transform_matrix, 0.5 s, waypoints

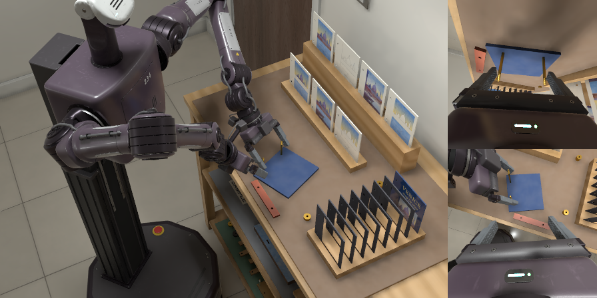R 383 102 153, 25 51 -83, 94 -31 9, 110. L 407 244 63, 62 -17 -77, 26 97 0, 110. Base. Camera 874 -925 1498, -32 59 -74, 90 42 -6
right matrix: 0.213 0.945 0.250 0.383 0.804 -0.315 0.505 0.102 0.556 0.093 -0.826 0.153; gripper: 0.110
left matrix: -0.740 0.261 0.620 0.407 0.200 0.965 -0.169 0.244 -0.642 -0.001 -0.766 0.063; gripper: 0.110
base: 0.000 0.000 0.000

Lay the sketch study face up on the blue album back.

right matrix: 0.213 0.944 0.250 0.383 0.804 -0.315 0.505 0.102 0.556 0.094 -0.826 0.153
left matrix: -0.738 0.266 0.620 0.417 0.205 0.964 -0.169 0.247 -0.643 0.002 -0.766 0.112
